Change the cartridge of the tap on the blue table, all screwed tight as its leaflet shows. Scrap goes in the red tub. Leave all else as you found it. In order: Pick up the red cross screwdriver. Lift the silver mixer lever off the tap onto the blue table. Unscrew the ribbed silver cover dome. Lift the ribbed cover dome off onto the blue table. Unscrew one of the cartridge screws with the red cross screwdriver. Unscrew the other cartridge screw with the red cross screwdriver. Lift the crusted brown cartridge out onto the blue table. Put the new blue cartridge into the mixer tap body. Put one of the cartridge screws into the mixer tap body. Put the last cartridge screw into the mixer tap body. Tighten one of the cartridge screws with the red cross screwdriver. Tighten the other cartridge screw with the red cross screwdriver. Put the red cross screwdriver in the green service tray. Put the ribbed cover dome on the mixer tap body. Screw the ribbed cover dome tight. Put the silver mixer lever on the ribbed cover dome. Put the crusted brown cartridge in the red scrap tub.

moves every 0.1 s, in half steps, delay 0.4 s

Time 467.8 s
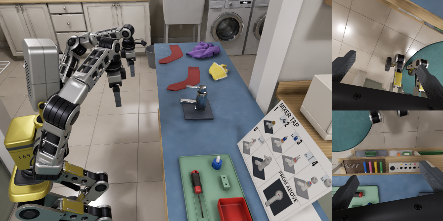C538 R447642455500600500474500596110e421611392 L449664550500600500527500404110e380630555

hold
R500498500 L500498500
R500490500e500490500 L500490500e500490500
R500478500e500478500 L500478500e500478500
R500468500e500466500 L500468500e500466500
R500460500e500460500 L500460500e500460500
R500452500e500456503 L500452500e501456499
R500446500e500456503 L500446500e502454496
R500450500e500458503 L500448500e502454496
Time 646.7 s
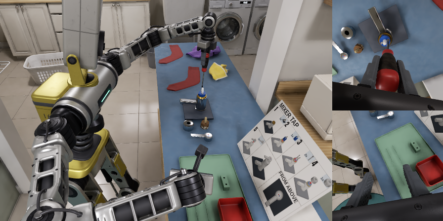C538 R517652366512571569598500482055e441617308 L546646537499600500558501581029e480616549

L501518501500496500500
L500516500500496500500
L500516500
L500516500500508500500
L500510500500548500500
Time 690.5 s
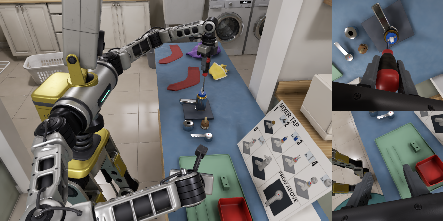C538 R517652366513571569598500482055e441616308 L546650530499600500564500577029e481618548

L501508499500614500500
L501508499500618500500
L503508500499618501500e496496501
L503506500499618501500
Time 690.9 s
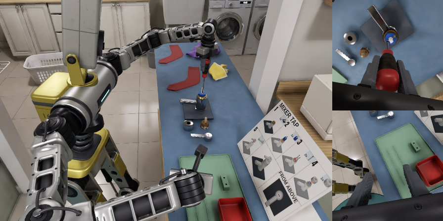C538 R517652366513571569598500482055e441616308 L546651530500600501573500569029e481618548

L501506499500618500500
L501506499499620499500
L500506500497620500500
L501506499499618501500
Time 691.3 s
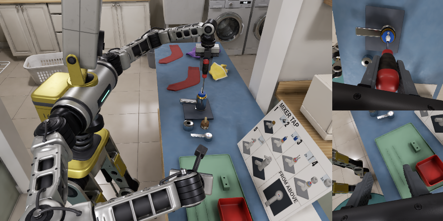C538 R517653366513571569598500482055e441616308 L547651530500600502598500482029e481618548

L501506499500618500500e494496503
L501506499500618500500
L500506500499618501500
L501506499499618501500
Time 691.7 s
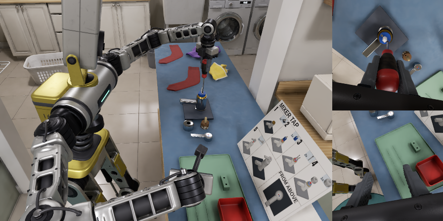C538 R517652366513571569598500482055e441616308 L546651530501600501550500413029e480619549

L500506500499618501500
L500506500500618500500
L500506500500620500500e500498500
L500506500500620500500
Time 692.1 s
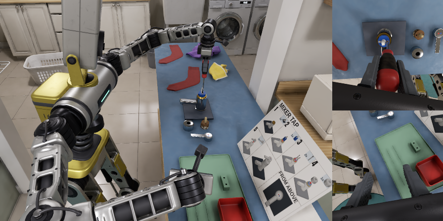C538 R517652366513571569598500482055e441616308 L547651530501600500467500405029e480618549

L500506500500618500500
L500506500500618500500
L501506499500618500500
L501506499500618500500e501496499
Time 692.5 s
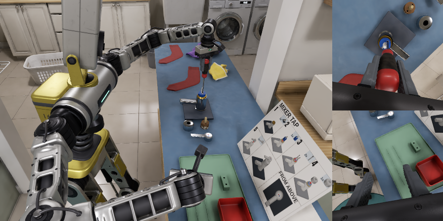C538 R517652366513571569598500482055e441616308 L547651530501600499407500463029e480618549

L501506499500618500500
L500506500500618500500
L500506500500620500500
L500506500500612500500
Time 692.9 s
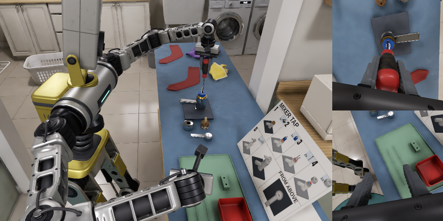C538 R517652366513571569598500482055e441616308 L546651530500600499411500546029e480619549

L501506501499570501500
L503506500499528501500
hold
hold
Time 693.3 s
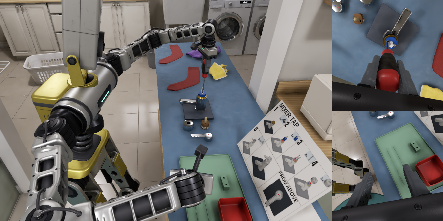C538 R517652366513571569598500482055e441616308 L546651530499600500477500597029e481618548

L500500500
L500496500500492500500
L500494500500450500500e500492500
L500494500500406500500
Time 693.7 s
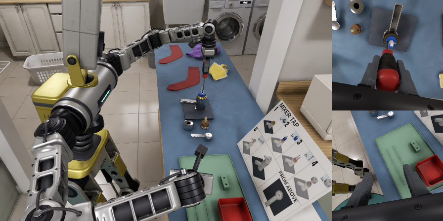C538 R517652366513571569598500482055e441616308 L547651530499600500498500600029e481619548

L500498500500384500500
L500502500499380501500
L500500500500378500500
L500498500500378500500e499496501
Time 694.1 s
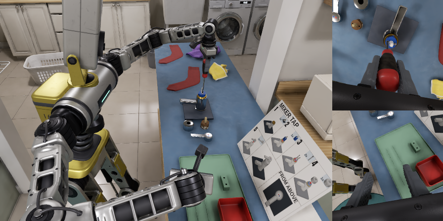C538 R517652366513571569598500482055e441616308 L547651530499600500474500597029e481618548

L500498500500378500500
L500500500499380501500
L500500500499380501500
L500500500500378500500e499496501
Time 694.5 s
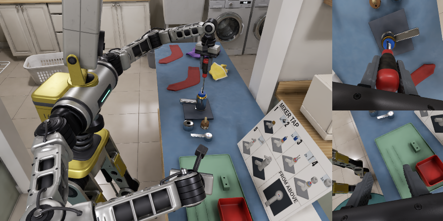C538 R517652366512571569598500482055e441616308 L547651530499600499409500541029e481619548

L501500499500378500500
L501500499500378500500
L500500500499378501500
L500500500499380501500
